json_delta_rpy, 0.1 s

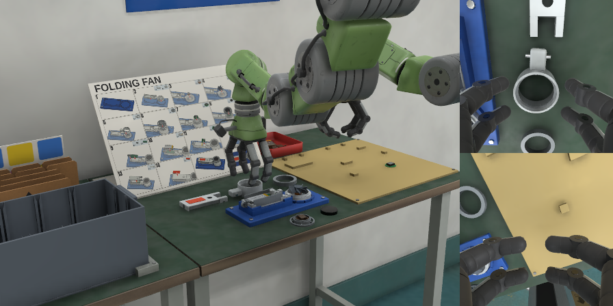R 438 -270 905, 0 0 -100, -54 -84 0, 17, tips 18 -17 130, 18 17 130, -18 17 130, -18 -17 130. L 565 -75 831, 0 0 -100, 98 -21 0, 60, tips 18 38 146, 18 -38 147, -18 -38 147, -18 38 147. Base. Camera -369 913 1327, 68 -67 -31, -71 -70 -3

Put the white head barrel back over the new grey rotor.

{"left": {"position": {"x": -0.5, "y": -1.0, "z": -7.4}, "rotation": {"roll": 0.0, "pitch": 0.0, "yaw": -0.8}}}
